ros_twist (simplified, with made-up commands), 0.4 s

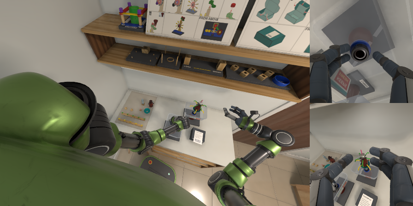R 602 -223 496, 72 61 -34, 61 -79 -12, 32, tips 0 -25 145, 12 24 147, -12 24 147. L 491 49 121, 1 0 -100, 41 91 0, 44, tips 0 31 145, 12 -30 147, -12 -30 147. Base. Camera 96 32 1060, 48 26 -83, 48 -88 0

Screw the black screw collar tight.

right_twist: {linear: {x: 0.000, y: 0.000, z: 0.000}, angular: {x: 0.00, y: 0.00, z: 0.00}}
right_gripper: {position: 0.033}
right_thumb: {thumb_x: 0.000, thumb_y: 0.000, thumb_z: 0.000}
right_index: {index_x: 0.000, index_y: 0.000, index_z: 0.000}
right_middle: {middle_x: 0.000, middle_y: 0.000, middle_z: 0.000}
left_twist: {linear: {x: 0.000, y: 0.000, z: 0.000}, angular: {x: 0.00, y: 0.00, z: 0.00}}
left_gripper: {position: 0.033}
left_thumb: {thumb_x: 0.000, thumb_y: -0.011, thumb_z: 0.000}
left_index: {index_x: 0.000, index_y: 0.013, index_z: 0.000}
left_middle: {middle_x: 0.000, middle_y: 0.014, middle_z: 0.000}
cmd_vel: {linear: {x: 0.000, y: 0.000}, angular: {z: 0.000}}
